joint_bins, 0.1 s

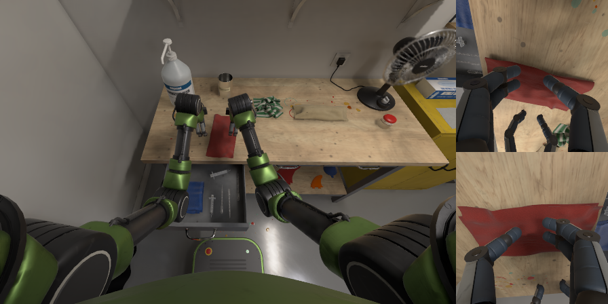R joints -20 27 88 -11 -77 -155, 655 -23 965, 0 11 -99, -100 7 0, 30, tips 0 -24 145, 12 23 146, -12 23 146. L joints -10 23 100 -4 -83 -165, 635 119 989, 1 -10 -99, 100 6 0, 33, tips 0 26 145, 12 -25 146, -12 -25 146. Torso joints 647. Base. Head 0 58. Camera 104 0 1638, 53 0 -85, 0 -100 0

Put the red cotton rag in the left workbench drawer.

128 128 127 128 129 128 67 128 128 128 128 128 128 128 128 128 126 130 124 129 130 127 69 128 128 128 128 128 128 128 128 128 128 128 128 128 128 128
